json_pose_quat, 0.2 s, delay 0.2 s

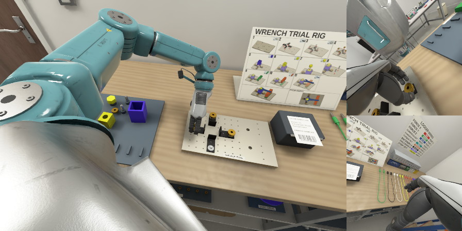R 537 -279 344, 0 1 -100, 100 0 0, 96, tips 15 -12 123, 21 106 124, 4 106 125. L 394 280 44, -4 -3 -100, 74 67 -5, 33, tips 16 -23 124, 23 -71 126, 6 -70 125. Base. Head 50 50. Camera 105 59 517, 42 49 -76, 76 -65 0
{"right": {"position": [0.537, -0.279, 0.344], "rotation": [0.001, -0.708, -0.706, -0.004], "gripper": 0.096, "thumb": [0.015, -0.012, 0.123], "index": [0.021, 0.106, 0.124], "middle": [0.004, 0.106, 0.125]}, "left": {"position": [0.394, 0.280, 0.044], "rotation": [0.014, -0.407, -0.913, 0.021], "gripper": 0.033, "thumb": [0.016, -0.023, 0.124], "index": [0.023, -0.071, 0.126], "middle": [0.006, -0.070, 0.125]}, "base": [0.000, 0.000, 0.000], "head": [0.868, 0.867]}

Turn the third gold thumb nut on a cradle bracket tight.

{"left": {"position": [0.393, 0.280, 0.039], "rotation": [0.007, -0.254, -0.967, 0.023], "gripper": 0.032, "thumb": [0.015, -0.023, 0.124]}, "head": [0.866, 0.866]}
